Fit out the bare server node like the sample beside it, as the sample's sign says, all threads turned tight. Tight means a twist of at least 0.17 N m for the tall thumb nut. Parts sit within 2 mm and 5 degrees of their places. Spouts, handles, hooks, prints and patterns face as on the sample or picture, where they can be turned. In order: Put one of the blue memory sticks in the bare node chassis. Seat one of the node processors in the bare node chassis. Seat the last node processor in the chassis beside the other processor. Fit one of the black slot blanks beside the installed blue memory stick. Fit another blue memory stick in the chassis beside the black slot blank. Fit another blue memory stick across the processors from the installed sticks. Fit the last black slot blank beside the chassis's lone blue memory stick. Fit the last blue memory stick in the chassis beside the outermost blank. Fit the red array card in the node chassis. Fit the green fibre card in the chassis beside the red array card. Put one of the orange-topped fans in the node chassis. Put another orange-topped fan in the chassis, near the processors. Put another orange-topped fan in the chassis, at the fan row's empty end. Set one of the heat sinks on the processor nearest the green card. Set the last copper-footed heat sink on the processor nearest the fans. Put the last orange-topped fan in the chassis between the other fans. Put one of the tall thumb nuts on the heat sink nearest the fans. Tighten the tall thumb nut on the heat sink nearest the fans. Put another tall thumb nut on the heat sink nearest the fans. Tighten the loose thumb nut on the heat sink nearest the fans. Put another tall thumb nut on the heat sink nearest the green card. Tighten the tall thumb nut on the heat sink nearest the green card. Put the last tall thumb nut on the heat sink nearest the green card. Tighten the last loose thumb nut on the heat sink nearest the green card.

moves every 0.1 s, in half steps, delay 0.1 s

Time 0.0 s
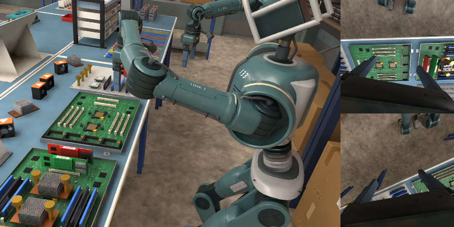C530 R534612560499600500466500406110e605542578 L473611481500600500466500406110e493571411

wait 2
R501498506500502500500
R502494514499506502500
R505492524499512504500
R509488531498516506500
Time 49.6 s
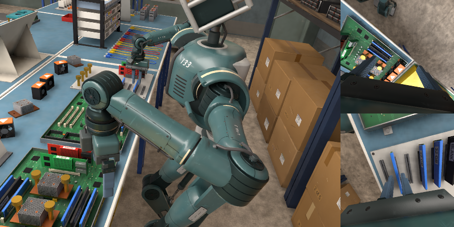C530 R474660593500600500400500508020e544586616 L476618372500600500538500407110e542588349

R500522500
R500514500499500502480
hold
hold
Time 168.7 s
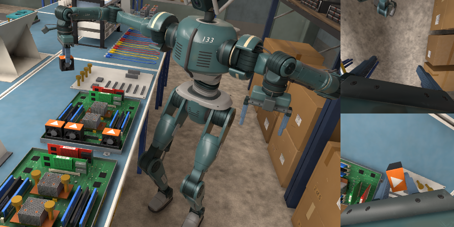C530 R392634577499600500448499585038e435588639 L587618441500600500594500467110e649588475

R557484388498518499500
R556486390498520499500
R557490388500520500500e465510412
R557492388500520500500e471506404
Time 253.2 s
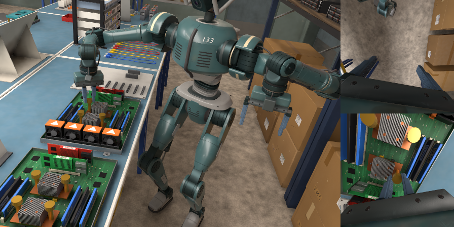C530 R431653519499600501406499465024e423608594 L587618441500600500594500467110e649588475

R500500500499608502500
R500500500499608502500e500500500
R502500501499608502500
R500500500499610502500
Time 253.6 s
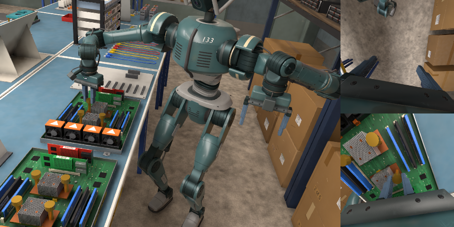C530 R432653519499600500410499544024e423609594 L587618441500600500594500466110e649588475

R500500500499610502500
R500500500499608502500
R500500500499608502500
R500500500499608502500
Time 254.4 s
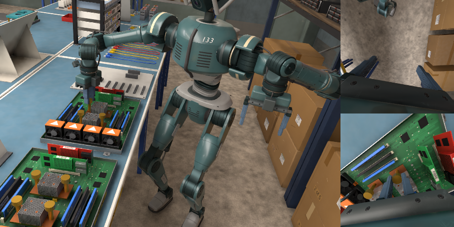C530 R432653519499600500560500580024e424613593 L587618441500600500594500466110e649588475

R500500500499602502500
R500500500499562502500
R500500500499522502500
hold
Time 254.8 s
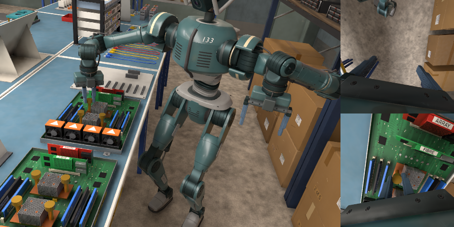C530 R432653519499600501590501543024e425614593 L587618441500600500594500466110e649588475

hold
R500500500499454502510
R500500500499408502507
R500500500499392502500
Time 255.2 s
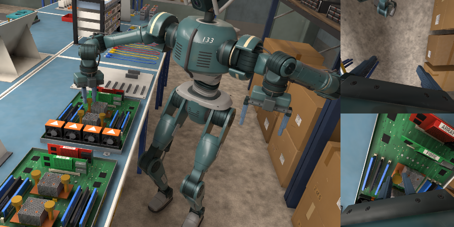C530 R432653519499600500571501570034e425614593 L587618441500600500594500466110e649588475

R500500500502390501500
R500500500502390501500
R500500500500392500500
R500500500500392500500
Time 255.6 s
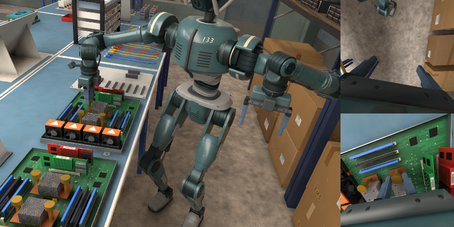C530 R432653519498600500506500600031e424612593 L587618441500600500594500467110e649588475

R500500500502390501500
R500500500503390500500
R500500500501392498500e496484502
R499500502500392500500
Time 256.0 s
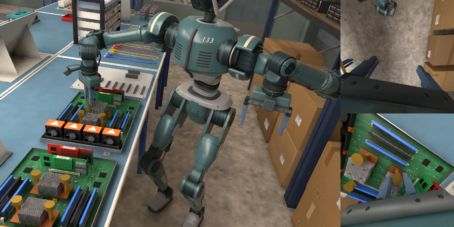C530 R432653519498600500424499565031e424609594 L587618441500600500594500467110e649588475

R499500502500390500500
R500500500503390500500
R501498498502390501500
R501500498500390500500
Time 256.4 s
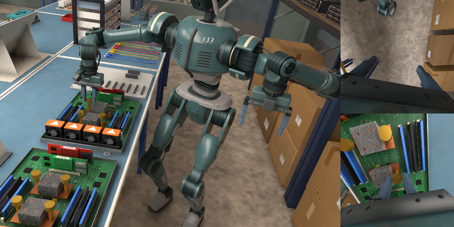C530 R432653519498600500401498487031e423608594 L587618441500600500594500466110e649588475

R500500500501392498500
R500500500501392498500
R500500500500390500500
R499500502500390500500
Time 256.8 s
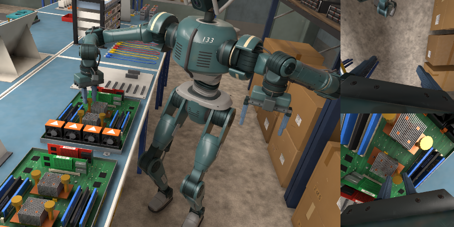C530 R432653519498600500434499425031e423607594 L587618441500600500594500467110e649588475

R500500500502390501500
R500500500502390501500
R500500500501392498500
R500500500501392498500
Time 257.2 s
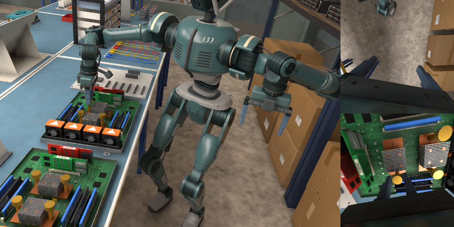C530 R432653519498600500511500401031e423606594 L587618441500600500594500467110e649588475

R500500500500390500500
R500498500502390501500
R500498500502392501500
R500500500500392500500e498488499
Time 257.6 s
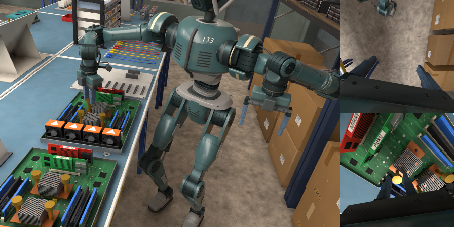C530 R432653519498600500581502441031e423605594 L587618441500600500594500467110e649588475

R500502500501406498469
R500500500500482500500
R500500500500564500500
R500500500500602500500
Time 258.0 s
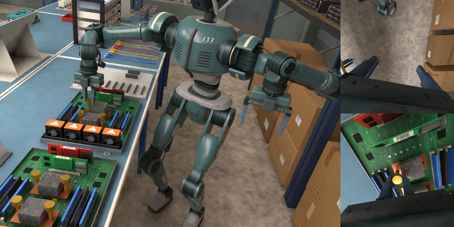C530 R431653519498600500596502472024e422604594 L587618441500600500594500466110e649588475

R500500500499608502500
R500500500499610502500
R500500500499610502500
R500500500497610500500
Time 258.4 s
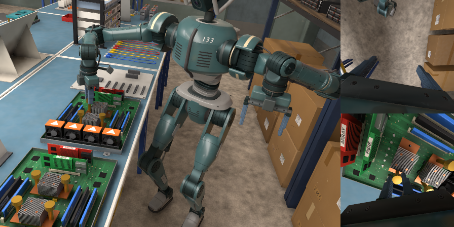C530 R432653519498600501545501411024e423605594 L587618441500600500594500466110e649588475

R500500500497610500500
R500500500497610500500
R500500500497610500500
R500500500497610500500
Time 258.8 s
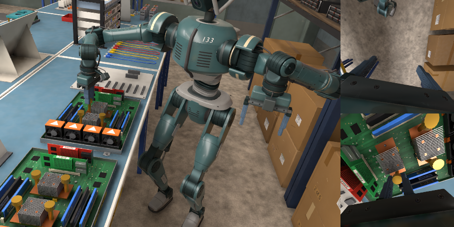C530 R432653519498600501455500411024e423607594 L587618441500600500594500467110e649588475

R500500500497608500500
R500500500499608502500e499496502
R500500500499610502500
R500500500499610502500
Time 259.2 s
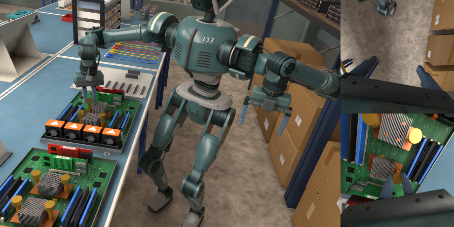C530 R431653519499600501404499473024e423607594 L587618441500600500594500467110e649588475

R500500500498610503500
R502500501498610503500
R502500501499608502500
R502500501499608502500
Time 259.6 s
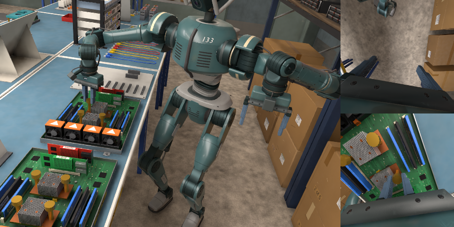C530 R431653519499600500415499552024e423609594 L587618441500600500594500467110e649588475

R502500501499610502500
R502500501499610502500
R502498501500608500500
R502498501500608500500
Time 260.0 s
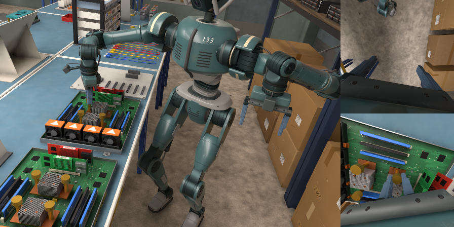C530 R431653519498600500481499598024e424611593 L587618441500600500594500466110e649588475

R502498501497610500500
R500498500497610500500
R501498498497608500500
R501498498497608500500
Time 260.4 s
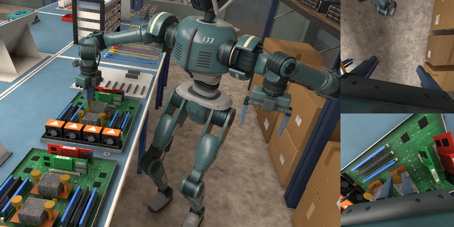C530 R431653519498600501559500580024e424613593 L587618441500600500594500466110e649588475

R501498498497602500500
R501498498497564500500
R501498498499522502500
R501498498499504502500
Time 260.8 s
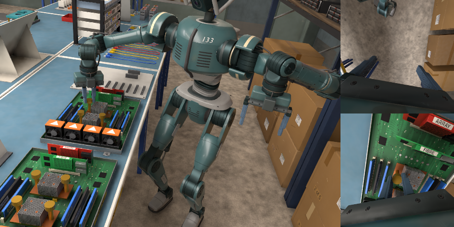C530 R431653519499600501590501543024e425614593 L587618441500600500594500466110e649588475

hold
hold
R500498500499454502510
R501498498499406502508
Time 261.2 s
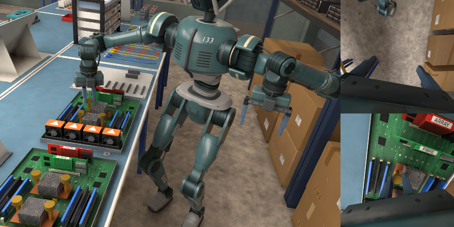C530 R431653519499600501589501546024e425614593 L587618441500600500594500466110e649588475

R500500500500390500500
R499502502500392500500
R500500500500392500500
R500500500502390501500
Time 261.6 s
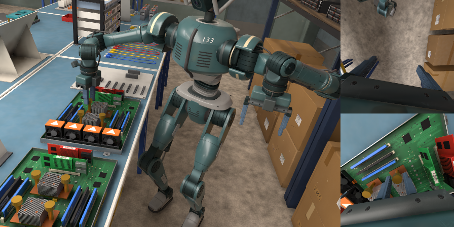C530 R432653519498600500527500596032e424612593 L587618441500600500594500466110e649588475

R500500500502390501500
R500500500501390498500
R500500500501390498500
R499500502500392500500
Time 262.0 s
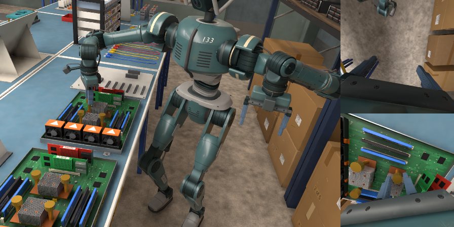C530 R432653519499600500447499585032e424611593 L587618441500600500594500467110e649588475

R500500500500392500500
R500500500502390501500e497488500
R500500500502390501500
R500500500500392500500
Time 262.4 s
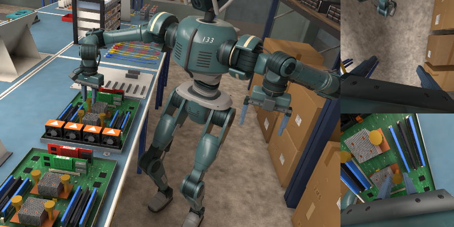C530 R431653519498600500400498508032e423608594 L587618441500600500594500466110e649588475

R500500500501392498500
R500500500501390498500
R500500500500390500500
R500500500500390500500
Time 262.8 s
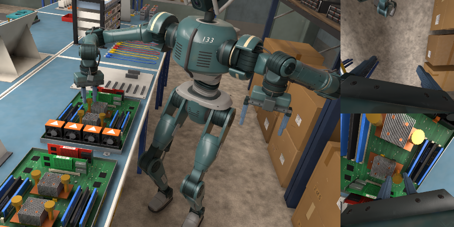C530 R432653519498600500420499440032e423607594 L587618441500600500594500466110e649588475

R500500500502392501500
R500500500502392501500
R500500500500390500500
R500500500501390498500
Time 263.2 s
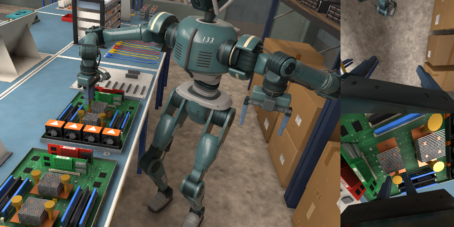C530 R432653519498600500490500400032e423606594 L587618441500600500594500467110e649588475

R500500500503390500500
R500500500502392501500
R500500500500392500500e498490499
R500500500500390500500
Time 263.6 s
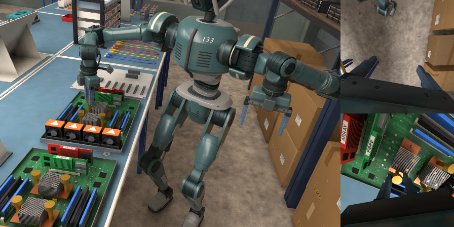C530 R432653519498600500566501425032e423605594 L587618441500600500594500467110e649588475

R500500500502390501500
R500500500503406500469
R500500500500482500500
R500500500500564500500
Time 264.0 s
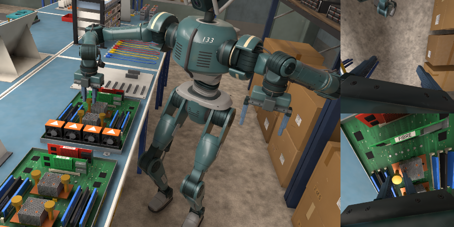C530 R432653519498600500599502485026e422604594 L587618441500600500594500467110e649588475

R502500501500602500500
R502500501498610499500
R502500501498610499500
R502500501499610502500
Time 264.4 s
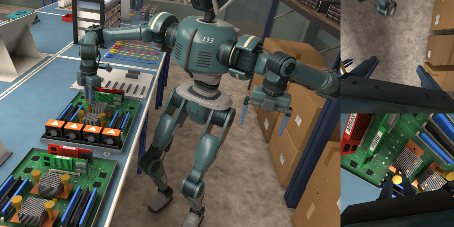C530 R431653519498600500554501416024e423605594 L587618441500600500594500467110e649588475

R502500501499610502500e500498500
R502500501498608499500
R502500501498608499500
R502500501497610500500
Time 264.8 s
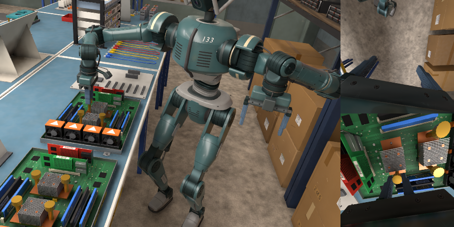C530 R431653519498600501485500401024e423605594 L587618441500600500594500467110e649588475

R502500501497610500500
R500500500497610500500
R500500500497610500500
R500500500497608500500
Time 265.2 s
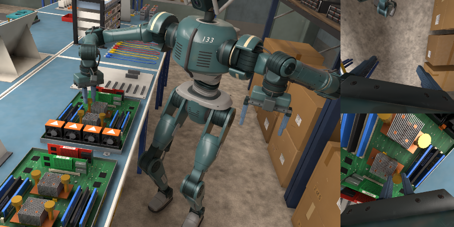C530 R431653519498600501417499445024e423607594 L587618441500600500594500466110e649588475

R500500500499608502500
R500500500499610502500
R500500500499610502500
R500500500499610502500
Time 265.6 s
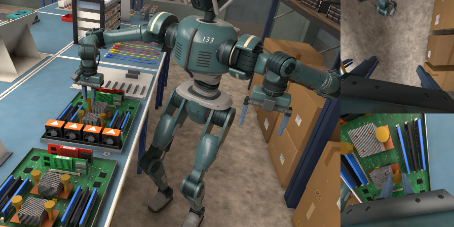C530 R431653519499600501403499524024e423609594 L587618441500600500594500466110e649588475

R500500500498610503500
R500500500498610503500
R500500500499608502500
R500500500500608500500e500502500
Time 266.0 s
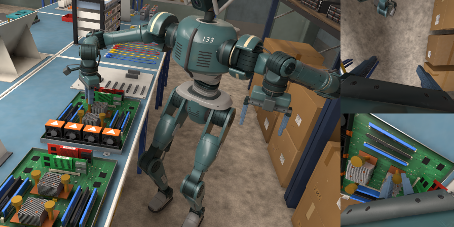C530 R432653519498600500452499588024e424610594 L587618441500600500594500467110e649588475

R500500500499610502500
R500500500499610502500
R500500500497610500500
R500500500497610500500
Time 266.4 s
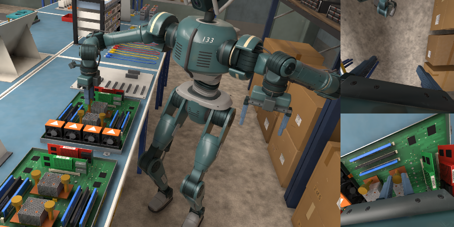C530 R432653519498600501532500595024e424612593 L587618441500600500594500467110e649588475

R500500500497608500500
R500500500497602500500
R500500500499564502500
R500500500499522502500
